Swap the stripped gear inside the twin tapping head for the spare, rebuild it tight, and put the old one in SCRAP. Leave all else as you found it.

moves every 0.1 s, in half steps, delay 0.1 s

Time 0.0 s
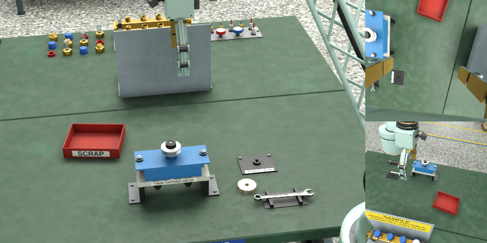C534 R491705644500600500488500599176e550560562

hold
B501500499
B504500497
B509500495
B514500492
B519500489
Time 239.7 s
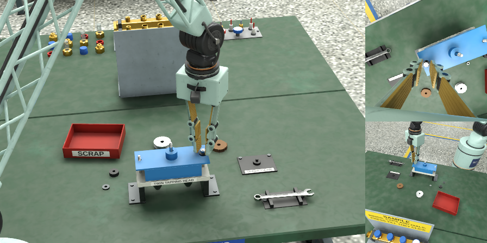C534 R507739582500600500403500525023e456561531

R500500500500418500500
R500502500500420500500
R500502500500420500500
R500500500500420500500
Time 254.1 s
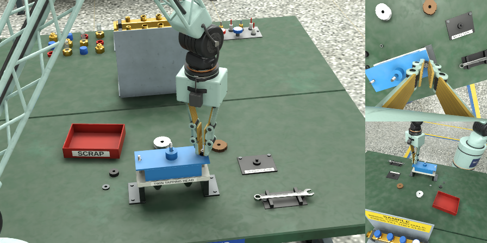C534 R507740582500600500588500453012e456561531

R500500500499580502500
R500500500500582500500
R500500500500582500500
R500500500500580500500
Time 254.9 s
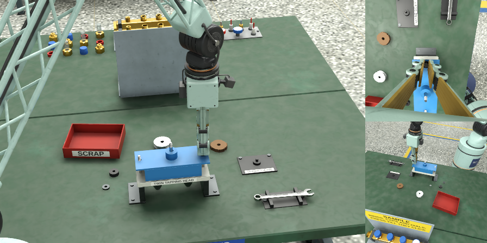C534 R507740582500600500484500401012e456561532

R500500500500580500500
R500500500500580500500
R500500500500580500500
R500500500500582500500
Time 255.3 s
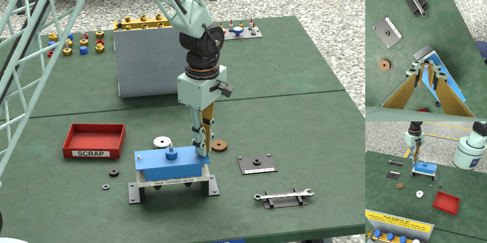C534 R507740582500600500430500428012e456561532

R500500500500582500500
R500500500500580500500
R500500500500580500500
R500500500500580500500
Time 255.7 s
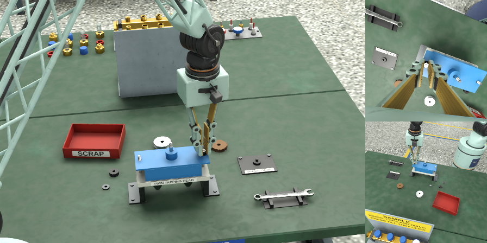C534 R507740582500600500402500483012e457562532

R500500500500580500500
R500500500500578500500
R500500500500564500500
R500500500500544500500
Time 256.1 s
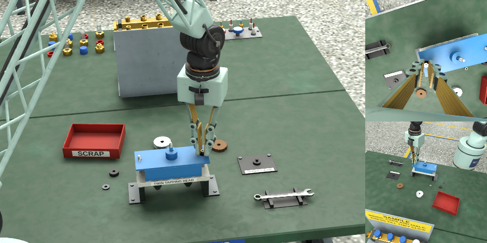C534 R507740582500600500409500541012e457562531

R500500500500524500500
hold
hold
R500500500500500500511
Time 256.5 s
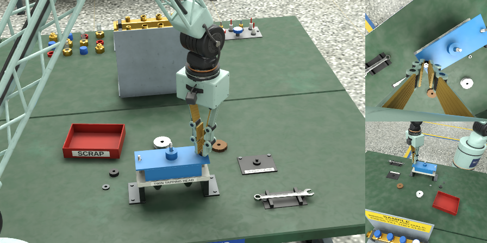C534 R507740582500600500416500554012e457561531

hold
hold
hold
R500500500500496500500
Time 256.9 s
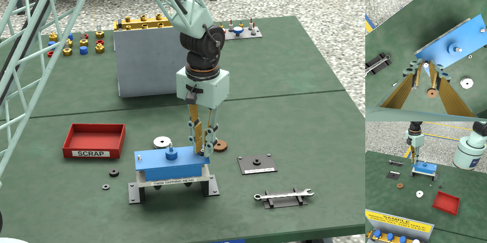C534 R507740582500600500416500555023e457561531

R500500500500468500500
R500500500500436500500
R500500500500422500500
R500500500500418500500
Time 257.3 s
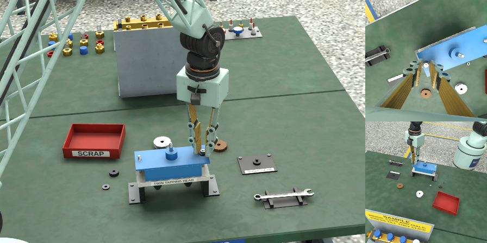C534 R507740582500600500403500525023e457562531

R500500500500420500500
R500500500500420500500
R500500500500420500500
R500500500500420500500
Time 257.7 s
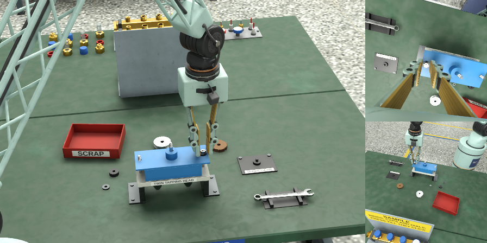C534 R507740582500600500407500464023e457561532

R500500500500420500500
R500500500500420500500
R500500500500418500500
R500500500500418500500
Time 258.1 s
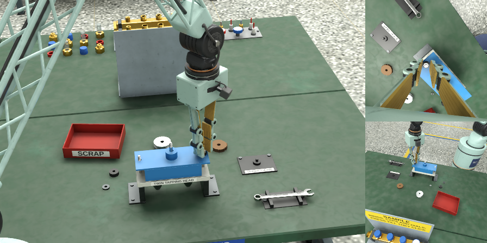C534 R507740582500600500444500417023e456561532

R500500500500420500500
R500500500500420500500
R500500500500420500500
R500500500500420500500
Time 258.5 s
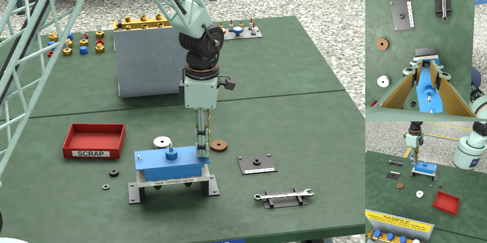C534 R507740582500600500503500400023e456561532

R500500500500420500500
R500500500500418500500
R500500500500420500500
R502500501500420500500
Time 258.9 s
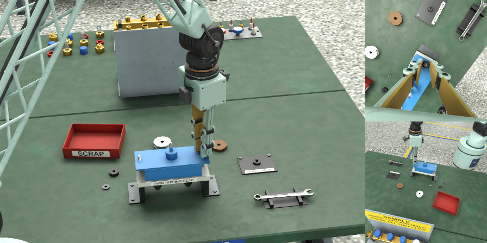C534 R507740582500600500560500420023e456561531

R502500501500420500500
R500500500500420500500
R498500499500420500500
R500500500500420500500
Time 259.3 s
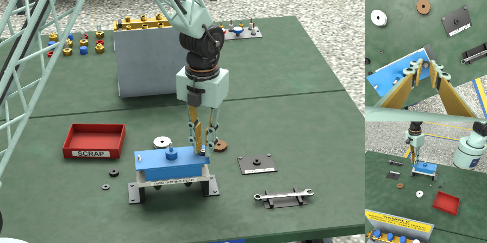C534 R507740582500600500595500470023e456561531

R500500500500420500500
R500500500500420500500
R500500500500420500500
R500500500500418500500
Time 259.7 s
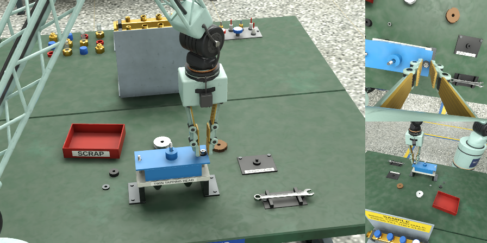C534 R507740582500600500595500531023e457561531

R500500500500420500500
R500498500500420500500
R500500500500420500500
R500500500500420500500
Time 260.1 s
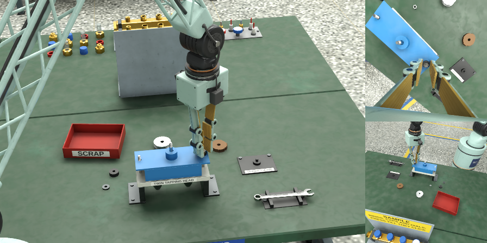C534 R507740582500600500560500580023e457561531

R500500500500422500500
R500500500500436500500
R500500500500454500500
R500500500500476500500
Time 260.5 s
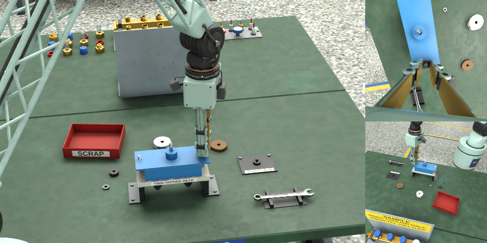C534 R507740582500600500511500599023e457561531

hold
hold
R500500500500500500477
hold
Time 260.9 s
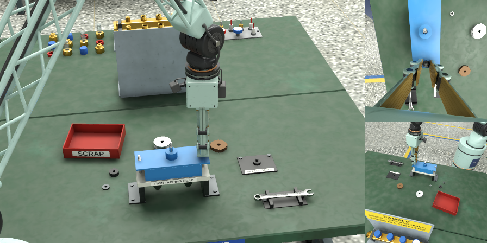C534 R507740582500600500504500600023e456561531

hold
hold
hold
hold
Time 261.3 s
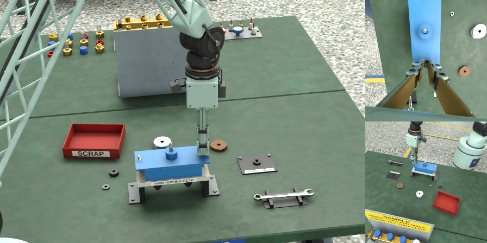C534 R507740582500600500504500600012e457561531

R500500500500504500500
R500500500500532500500
R500500500500562500500
R500500500500576500500
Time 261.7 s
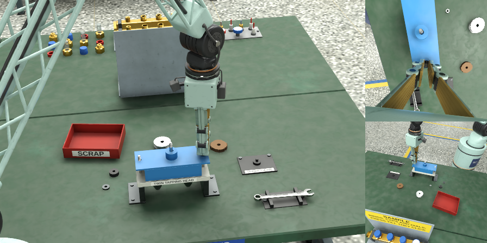C534 R507740582500600500528500596012e457561531

R500500500500580500500
R500500500500580500500
R500500500500580500500
R500500500500580500500
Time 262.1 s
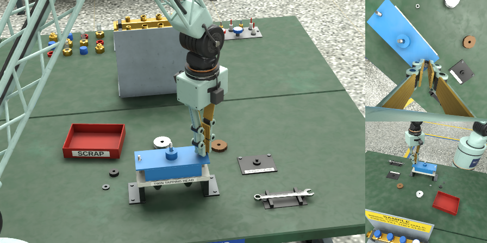C534 R507740582500600500578500562012e456561531

R500500500500580500500
R500500500500580500500
R500500500500580500500
R500500500500578500500
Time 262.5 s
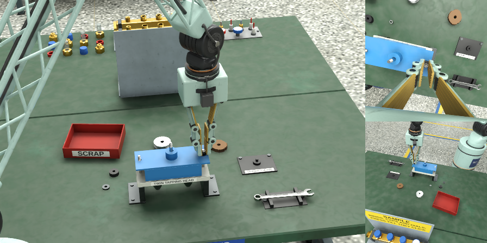C534 R507740582500600500600500506012e456561531

R500500500500578500500
R500500500500580500500
R500500500500580500500
R500500500500580500500
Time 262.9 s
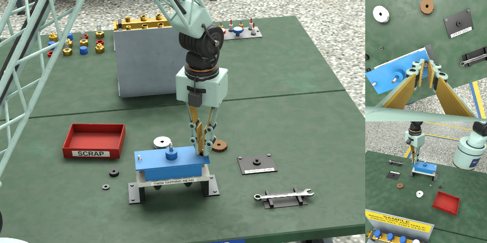C534 R507740582500600500585500448012e456561531

R500500500500580500500
R500500500500580500500
R500500500500580500500
R500500500500580500500
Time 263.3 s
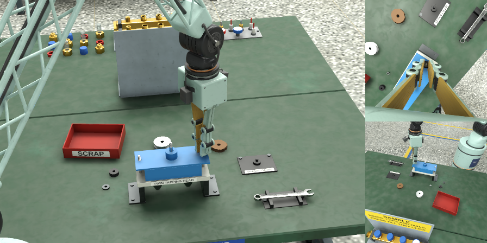C534 R507740582500600500540500408012e456561532

R500500500500580500500
R500500500500580500500
R500500500500580500500
R500500500500580500500
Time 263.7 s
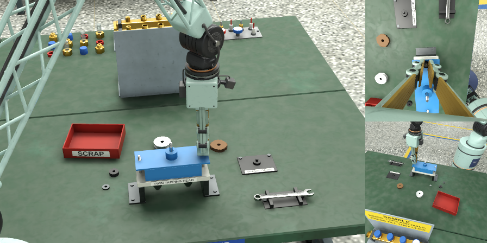C534 R507740582500600500480500402012e456561532

R500500500500580500500
R500500500500580500500
R500500500500580500500
R500500500500580500500
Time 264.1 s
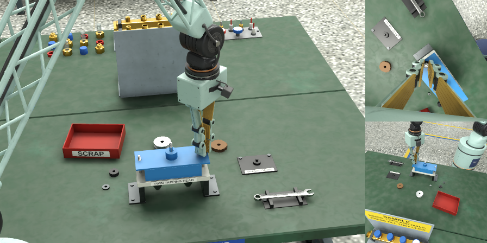C534 R507740582500600500427500432012e457562532

R500500500500578500500
R500500500500580500500
R500500500500580500500
R500500500500580500500
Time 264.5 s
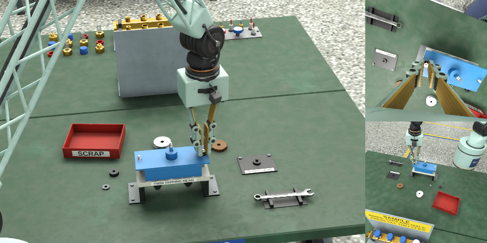C534 R507740582500600500401500485012e457562532

R500500500500580500500
R500500500500580500500
R500500500500566500500
R500500500500548500500
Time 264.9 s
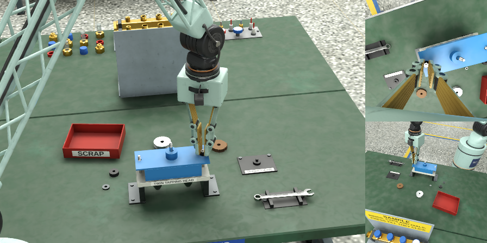C534 R507740582500600500408500539012e457562532

R500500500500528500500
hold
hold
R500500500500502500510
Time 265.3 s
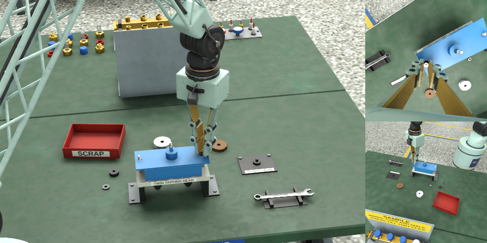C534 R507740582500600500413500549013e457562531

hold
hold
hold
R500498500
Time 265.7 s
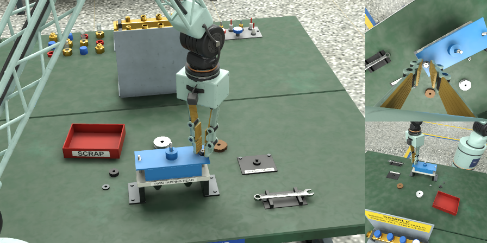C534 R507740582500600500413500550023e457561531

R500482500
R498460499500498500511
R483438500500486500500
R465430502500474500500
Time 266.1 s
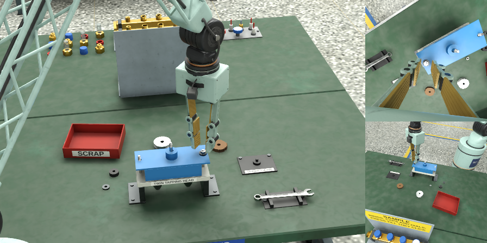C534 R505732582500600500411500546034e452557528

R437438502498468499500
R416456502498466499500
R403476502499464502500
R399488500499464502500
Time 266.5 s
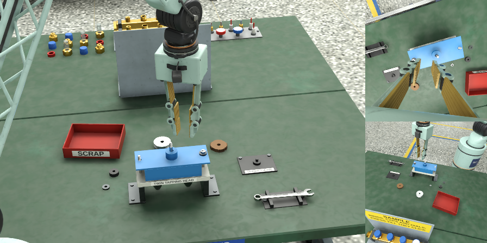C534 R489722582501600500403501522034e438548523

R399502502499466504500
R399512502499466504500
R403522502499466504500
R403528502499466504500
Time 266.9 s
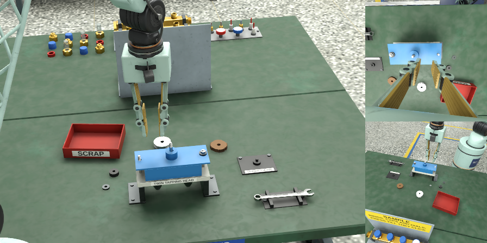C534 R467724583502600500400502496034e427545524

R405540502500466504500
R410550500500466504500
R418558501500466504500
R425566501500466504500
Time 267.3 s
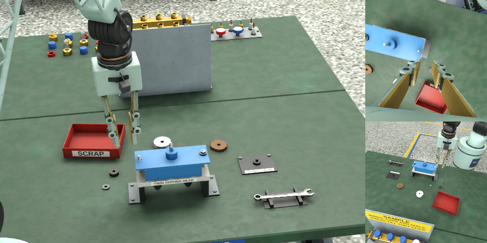C534 R448734583502600500404502471034e420546531

R435578501500466504500
R446586501500466504500
R461590500499466504500
R475588499501464503500
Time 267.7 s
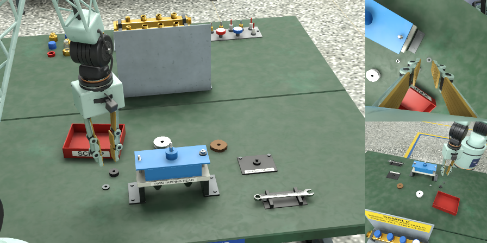C534 R436751583501600499415500447034e420556547

R485572499501466503500
R494550498502468501500
R498528499502480501500
hold
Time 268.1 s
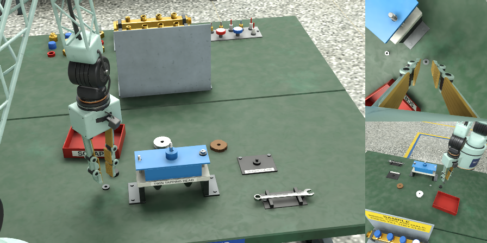C534 R434763583501600500429500430034e423564557

hold
hold
R499518502
R501536503
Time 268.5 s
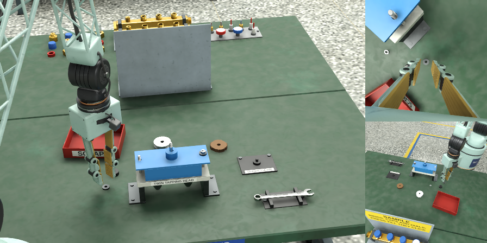C534 R434765583500600500429500430034e424565558

R501542503500498500500
R500534500
R499520502
hold
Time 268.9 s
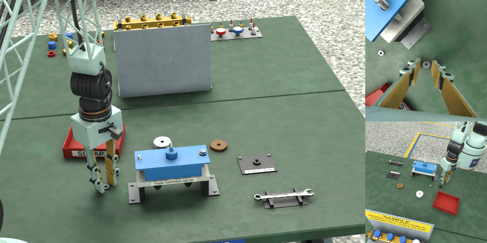C534 R434772584500600500430500429034e426571564

hold
hold
R501500498500500500466
hold
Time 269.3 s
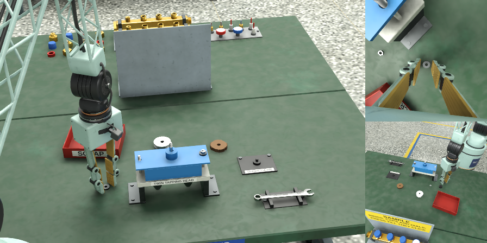C534 R434772583500600500430500429034e426571564

R500500500
hold
hold
hold
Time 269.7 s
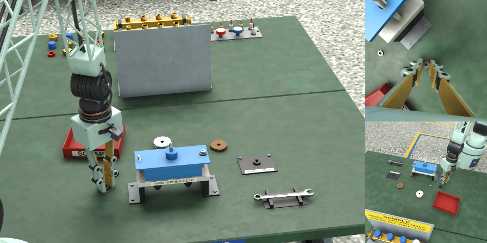C534 R434772583500600500430500429020e426571564

R500498500
R500488500
R500476500500498500500
R501458498500486500500
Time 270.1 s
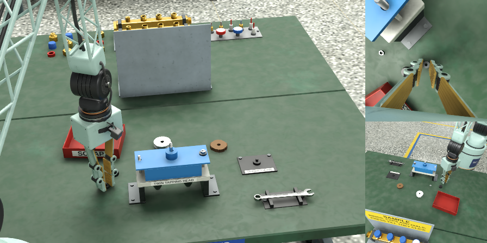C534 R434769583500600500430500429020e425569562

R504444500499474502500
R510432497499470502500
R519430496500468500500
R526430493498468499500
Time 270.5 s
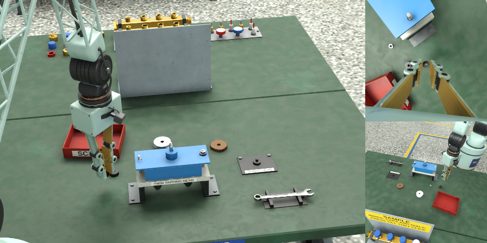C534 R436755583500600501447500415020e422558550

R533432493498468499500
R540436490498468499500
R547442488498468499500
R554450486498468499500
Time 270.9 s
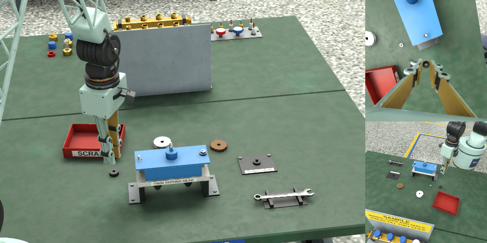C534 R444741581500600501469500405020e423550536

R559456486498466499500
R560468484498468499500
R554478486499468497500
R540492490499468497500
